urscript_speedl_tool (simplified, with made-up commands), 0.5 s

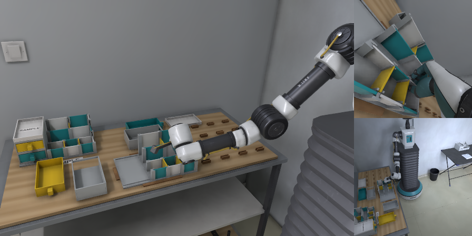R 40 632 920, 31 93 21, -33 -10 94, 2, tips 15 38 124, 25 54 126, 6 56 125, -10 43 56, -22 42 51. Base. Camera 692, 2 44 90, 100 -3 0

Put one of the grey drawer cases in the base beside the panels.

speedl(in_tool([0.000, 0.000, 0.000, 0.00, 0.00, 0.00]), a=5)
rq_move(211)
set_thumb([0.000, -0.013, 0.001])
set_index([0.000, 0.016, -0.002])
set_middle([0.000, 0.011, 0.001])
set_ring([0.001, -0.004, 0.010])
set_little([-0.001, -0.005, 0.009])
set_base([0.000, 0.000, 0.000])
